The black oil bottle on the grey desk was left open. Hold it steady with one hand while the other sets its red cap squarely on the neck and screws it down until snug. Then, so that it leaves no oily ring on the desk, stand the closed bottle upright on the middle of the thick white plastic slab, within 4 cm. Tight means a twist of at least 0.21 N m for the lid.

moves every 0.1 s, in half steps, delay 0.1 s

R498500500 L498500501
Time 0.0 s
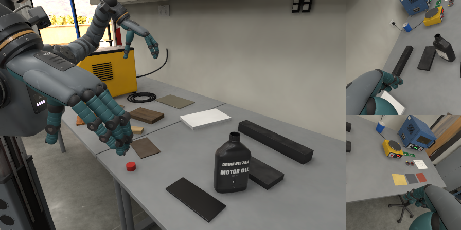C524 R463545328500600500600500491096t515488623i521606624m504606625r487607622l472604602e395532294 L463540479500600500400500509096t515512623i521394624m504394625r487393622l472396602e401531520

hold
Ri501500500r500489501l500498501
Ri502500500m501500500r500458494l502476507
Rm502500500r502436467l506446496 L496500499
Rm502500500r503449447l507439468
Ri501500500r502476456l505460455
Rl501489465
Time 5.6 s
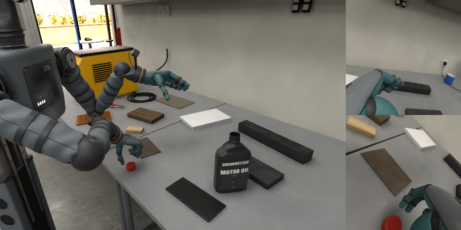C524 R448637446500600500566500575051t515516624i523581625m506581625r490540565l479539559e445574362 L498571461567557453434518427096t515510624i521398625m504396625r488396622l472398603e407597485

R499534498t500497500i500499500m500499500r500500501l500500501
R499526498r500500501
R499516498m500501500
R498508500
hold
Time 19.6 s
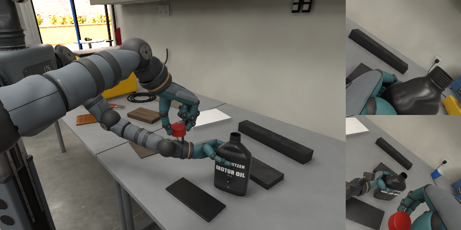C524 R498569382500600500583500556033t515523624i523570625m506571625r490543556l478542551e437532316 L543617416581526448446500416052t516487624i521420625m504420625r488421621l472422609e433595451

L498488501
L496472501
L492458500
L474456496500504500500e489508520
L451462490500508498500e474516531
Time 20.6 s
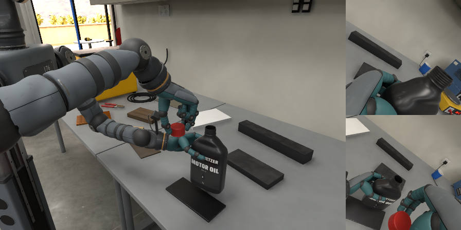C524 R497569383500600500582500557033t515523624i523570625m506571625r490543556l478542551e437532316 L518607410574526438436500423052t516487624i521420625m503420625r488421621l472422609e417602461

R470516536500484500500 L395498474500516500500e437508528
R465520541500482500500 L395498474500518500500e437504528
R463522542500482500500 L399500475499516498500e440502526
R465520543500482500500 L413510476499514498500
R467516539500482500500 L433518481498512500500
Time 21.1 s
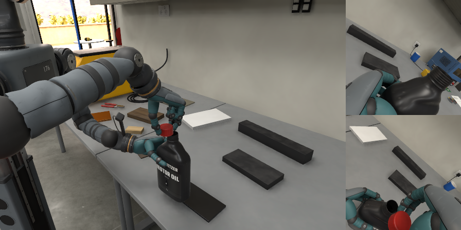C524 R489574393500600500572500569033t515523624i523570625m506571625r490543556l478542551e439534317 L490607402564526428425500433052t516487625i521420625m504420625r487421622l472422609e399604469

R476512529500486500500 L459522490
R483508518500492500500 L483520496500504500500
R492504508 L494512499
Lt500466491l501502500
hold
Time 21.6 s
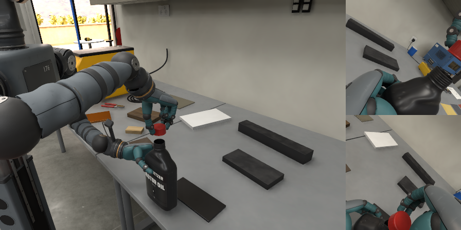C524 R484577398500600500566500575033t515523624i523570625m506571625r490543556l478542551e441535320 L483612400561526425422500437052t516487625i521420625m504420625r487421622l472422609e392604471

hold
Rt499513497i500494498
hold
R498498500 L500498500
hold
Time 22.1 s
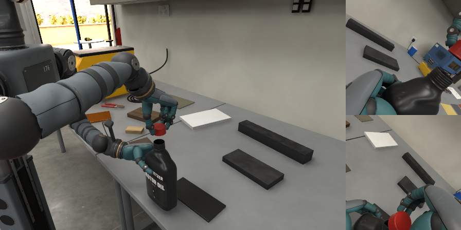C524 R484577398500600500566500575033t514523624i524570625m506571625r490543556l478542551e441535320 L483612400561526425422500437052t515487624i521421625m504420625r487421622l472422609e392604471

hold
Rt502513498
hold
R498500500 L498500501
R498504500 L498502501
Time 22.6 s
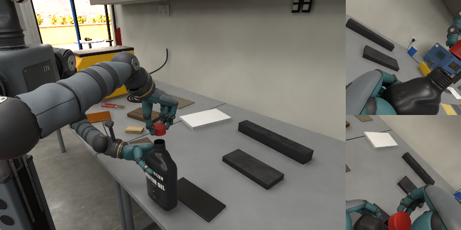C524 R484577398500600500566500575033t514522624i524570625m506571625r490543556l478542551e441535320 L483612400561526425422500437052t515487624i521421625m504420625r487421622l472422609e392604470

R496510501 L498506501
R496516501 L498510501
R496522499 L498514500
R496526499 L498516500
R496524501 L498518501
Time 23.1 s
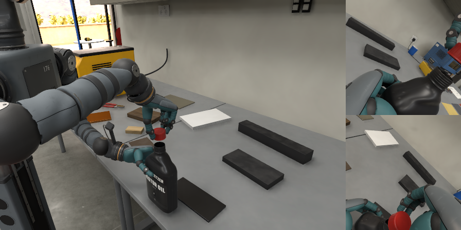C524 R484581398500600500566500575033t514522624i524570625m506571625r490543556l478542551e440537319 L483615400561526425422500437052t515487624i521421625m504420625r487421622l472422609e391604470

R496518501 L498512501e506500500
R498510500 L498508501
R498504500t502514497m499493498
Ll499502500
hold
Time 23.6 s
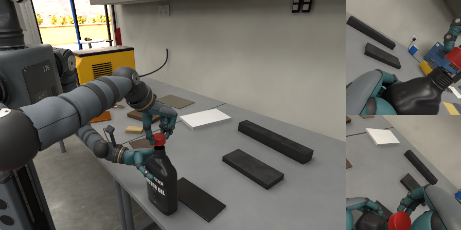C524 R484585398500600500566500575033t515523624i524570625m506571625r490543556l478542551e440539319 L483617400561526425422500437052t515487624i521421625m504420625r487421622l472422609e391604470

hold
R500502502
R500506502
R498510501
R498512501
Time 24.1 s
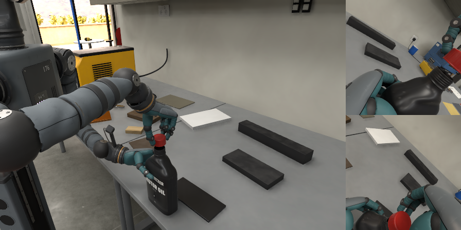C524 R484586398500600500566500575033t515523624i524570625m506571625r490543556l478542551e440540319 L483617400561526425422500437052t515487624i521421625m504420625r487421622l472422609e391604470

R498516501
R498516501
R498516501
R498516501
R498516500 Ll500503500
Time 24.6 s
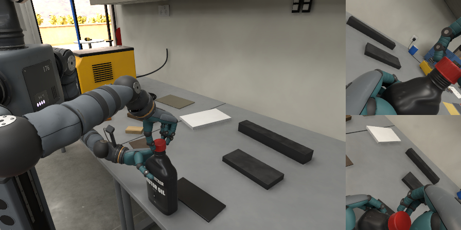C524 R484590398500600500566500575033t515523624i524570625m506571625r490543556l478542551e440542319 L483617400561526425422500437052t515487624i521421625m504420625r487421622l472422609e391604470

R498514500
R498510500
R498506501
hold
R498502500
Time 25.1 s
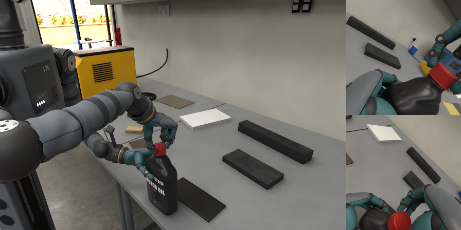C524 R484593398500600500566500575033t515523624i524570625m506571625r490543556l478542551e440544319 L483617400561526425422500437052t515487624i521421625m504420625r487421622l472423609e391604470

hold
hold
R498504501500536500500t502517496i498492499m500491497l500500501e504512507
R498504501500572500500t503527492i498487497m500487495
R498502500500590500500t504530491i498486497m500485495
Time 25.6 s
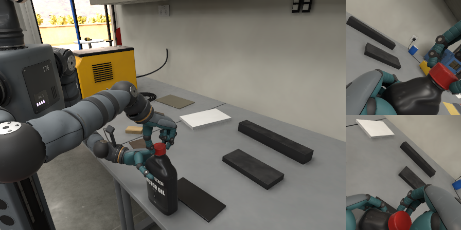C524 R484593398500600500579500562032t515523624i524570625m506570625r490543556l478542551e440544320 L483617400561526425422500437052t515487624i521421625m504421625r487421622l472422609e391604470

R500502500500600500500t504531490i498485496
R500502502500606500500m500485495
R498502501500608500500t504530490l501500500
R498504500498610500500t504527492i498487497m500487496e541478599
R498504500498610501500t504525492i498488497e535444598
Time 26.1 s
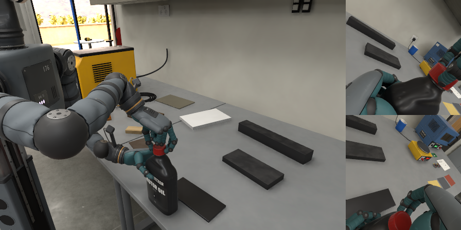C524 R484593398500600501596501471031t515524624i524569625m506570625r490543556l478542551e449547336 L483617400561526425422500437052t515487624i521421625m504421625r487421622l472422609e391604470

R498502500498608500500e523438597 Le500502500
R496502499498608500500t503523493i498489497m500488496e512444592
R497502497498610500500t503524493e505466586
R499502498500610500500
R499502498500608500500t503525493i499488497m500487496e497510559
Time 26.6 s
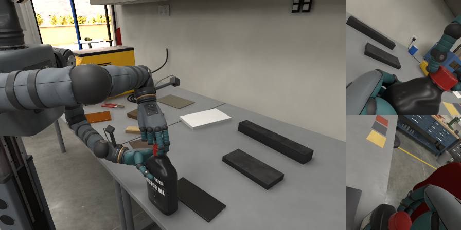C524 R484593398500600500524500403032t515523624i523569625m506570625r490543556l478542551e455533360 L483617400561526425422500437052t515487624i521421625m504421625r487421622l472422609e391604470

R497502497500608500500e496500559 L498504500
R496502499500582500500e495496544
R498502500500538500500
hold
hold
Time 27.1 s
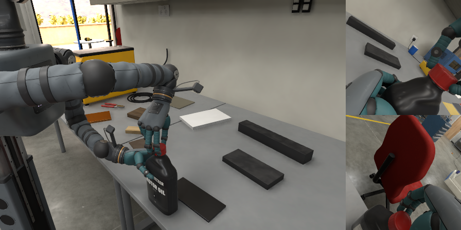C524 R484594398500600500458500409031t515523624i524569625m506570625r490543556l478542551e454534373 L483617400561526425422500437052t515487624i521421625m504421625r487421622l472423609e391604470

R496502499500502500500t503518495i498492498m500491497
Rt501506499i499497499m500497499
R496500499502502500500t500499500i500501500m500501500
R496500499502502500500t500499500i500501500m500501500
R498500500500502500500t500499500i500502500m500502500
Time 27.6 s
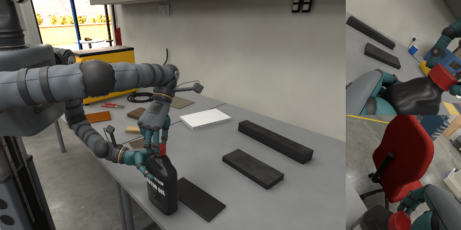C524 R484594398500600500456500410035t514521624i524571625m506571625r490543556l478542551e454534373 L483617400561526425422500437052t515487624i521421625m504421625r487421622l472423609e391604470

R496500499500496500500t500498500i500502500m500502500
R496500499500462500500t500494500i500506500m500505500r500499501l500499501
R499500498500424500500t500494500r500498504l500500503e504494468
R499498498500408500500t500497500r500499503l500499504e505504454
R499498498500408498500i499501500r500499507
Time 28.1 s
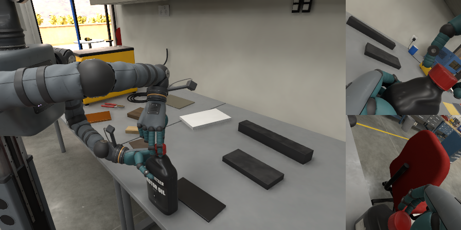C524 R484594398499600500493500400046t514516624i524577625m506577625r490541559l478541553e454533369 L483617400561526425422500437052t515487624i521421625m504421625r487421622l472423609e391604470

R498498500500408498500r500499505l501497504e495456453
R498500500500406500500t501501500r500499505l501498503
R497500497500408502500l501499503
R497500497500408502500r500500502
R496498499500406500500l500500502 Lt499466492r501505499l501503500
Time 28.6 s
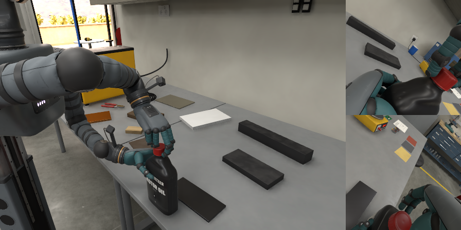C524 R484594398500600500574500432046t515516624i523577625m506577625r490540565l479539558e453525355 L483617400561526425422500437052t515487624i521421625m504421625r487421622l472423609e391604470

R498498500502406500500l500500501
R498500500500408500500
R498500500500408500500
R496500499500408500500
R499500498502408500500t500503500i500498500m500497500
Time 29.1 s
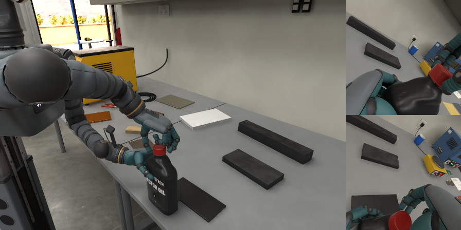C524 R484594398500600499599500516046t515516624i523577625m506577625r490540566l479539559e447522334 L483617400561526425422500437052t515487624i521421625m504421625r488421621l473423609e391604470

R498500500502422500500t500508500i500492500m500491500e474490463
R500498500502436500500t500511500i500489500m500489500
R500498500500442500500t500505499i500499500m500498499
R500498500500462498500t501512497i499497499m500496497r500500497l500501498
R498498500500488498500t502524492i499491497m500491495
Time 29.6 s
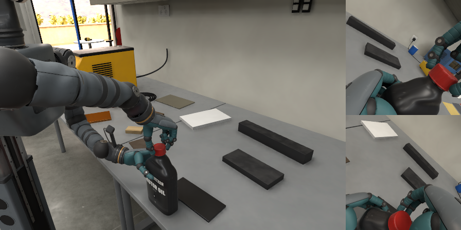C524 R484594398500600500568500573035t516522624i524572625m506572626r490540566l479539559e441520324 L483617400561526425422500437052t515487624i521421625m504421625r488421621l473423609e391604470

R498498501500502500500t501528491i499487497m500487495r500500497l501500497
R498498501500506500500t501526492i499487497r500500497l501500498
R497498503500526500500t500521494m500487496r500500497l501500498e504512501
R498500501500552500500t500520495i498488498m500488497r500500497l500500498
R498500501500564500500t502519495i498490498m500489497r500500497l500500498 Li499518497r500504499l499503500
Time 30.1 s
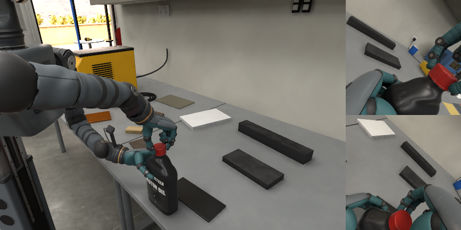C524 R484594398499600500577501564031t514525624i524571625m506571625r490540561l479540556e441522324 L483617400561526425422500437052t515487624i521421625m504421625r488421621l473423609e391604470

R500500502500576500500l500500498
R500500500500590500500t503520495r500501497l500501498
R500500500500600500500t504522494l500501498
R500500500498604500500t504525493i499488497m499487496l500501498
R498500500498608500500t504528491i498487497m499486496r499501499
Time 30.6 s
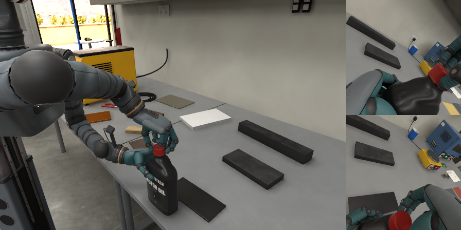C524 R484594398500600501599501487032t514524624i524570625m506571625r491541557l479541552e448523335 L483617400561526425422500437052t515487624i521421625m504421625r488421621l472423609e391604470

R498500500498608500500t504529490i498486496m500486495l500501499
R499500498500606500500m500486495r499501499
R499500498500606500500r500501499
R499498498500606500500
R496498499498606500500t506526492i498489497m500487496r500501499e505544561
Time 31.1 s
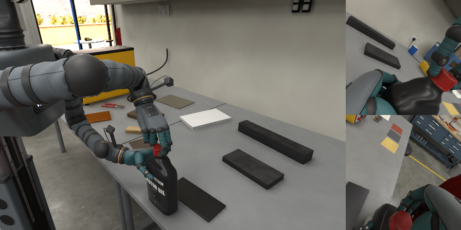C524 R484594398500600500541500409031t512524624i524570625m506571625r490542556l478542551e454529358 L483617400561525425422500437052t515487624i521421625m504421625r488421621l472423609e391604470

R496500499498582500500t510529490i498488496m499485494
R495500497500540500500t513528491m499483494
Rt515528491i497488497
Rt516529490
R498498500
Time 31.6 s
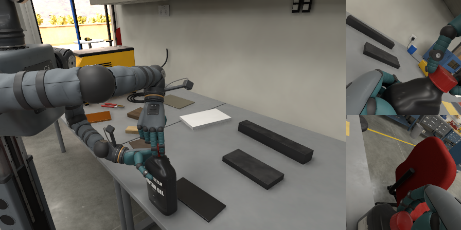C524 R484594398500600499495499400030t507525623i525569625m507572625r490543556l478542551e455535367 L483617399560525424421500438052t514488624i521422625m504421625r488421621l472422609e391604470

Rt517529490
hold
R496500499502514500500t519529490m498483494 Lt501465492
R496500499502536500500e498494518
R498500500500540500500
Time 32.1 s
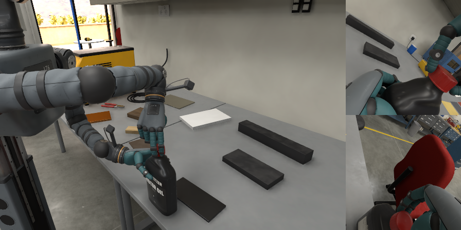C524 R484594398500600500488500401030t508525623i525569625m507572625r490543556l478542551e455535367 L483617399559525424421500439052t514488624i521422625m504421625r488421621l472422609e391604470

Rt521528490
Ri496487496m499487495
R499498498502504499500
Rt520527491
hold
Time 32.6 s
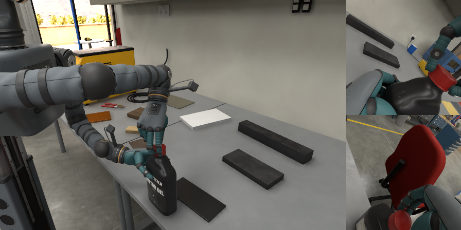C524 R484594398500600500476500403030t509525623i525570625m505570625r490543556l478542551e454534370 L483617400559525423421500439052t515487624i521421626m504421625r488421621l472422609e392604471

R499498498500502500500t511514497i498493498m500494498
R499498498500498500500t499500500i501500500m500500501
R499498498500496500500t500499500i500501500m500501500
R499498498500496500500t501499500i500502500m500502500
R499498498500494500500t502499500i499502500m500502500
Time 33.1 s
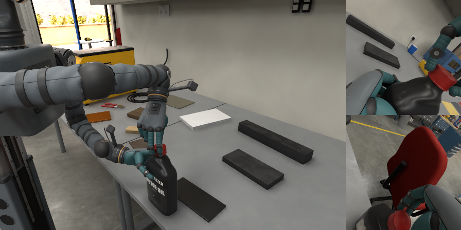C524 R484594398500600500479500402033t507523624i525572625m505571625r490543556l478542551e454534370 L483617400560525424421500438052t515488624i521421626m504421625r488421621l472423609e391604470

R499498498500492500500t501498500i500503500m500503500
R499492498500494500500t504490500i500508500m500508500r500500503l500499503
R496480499t506485500i499511500m500511500r500499503
R497462497500498500500t506488500i499508500m501508500r500498507l501498506e497472497 L498498501
R500442494500494500500t503495501r500499503e492446498 L498490501
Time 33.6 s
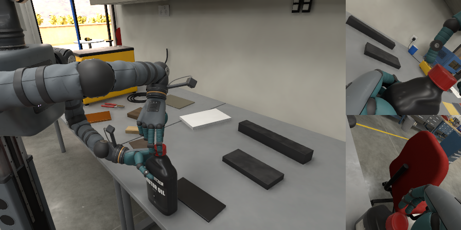C524 R484591398500600500484500401055t512512624i524582625m505581625r490542559l478541554e454532369 L483617400561526425422500437052t515488624i521421626m504421625r488421621l472423609e391604470

R500434484500490500500l500500503e491442487 L499474504500498500500
R501438471500482500500t501502501r500500502l500500502e491452469 L500454506t501465491r500504500l501503500
R503446462500474500500e489454460 L505452522500496498500
R507450454500472500500e482444458 L514460545500490498500
R508452452500470500500r500500502l500500501e475438461 L520470567500486500500
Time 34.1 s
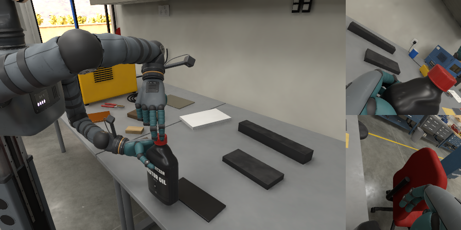C524 R486575391500600500501500400058t515510625i524583625m506583625r490541563l478540558e452518362 L484609404563526427424500435052t515487624i521421626m504421625r487421621l472423609e392603472

R505452454500470500500r500500502e471442460 L526478585500484500500
R505454456500470500500e474458456 L528482594500484500500
R507458456500472500500r500499501e476470455 L528482594500484500500
R505464462500476500500e479478462 L528482592500482498500
R502474474500484500500e483484477 L530482592500482498500
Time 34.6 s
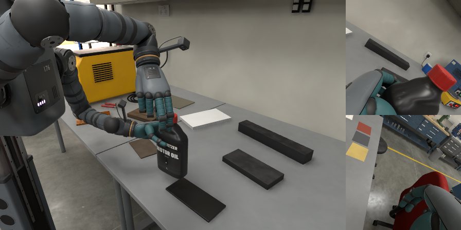C524 R488562379500600500528500404058t515510625i524583625m506583625r490540566l478540559e444504350 L492603429573526437435500424052t515487624i520421626m504421625r487421621l472423609e393599484

R500486485500490500500e492490492 L530484592500482500500
R500494494 L530482594500482500500
R499498498 L528482594500482500500
L528482592500482500500e500490515
L528484592500482500500e505490512
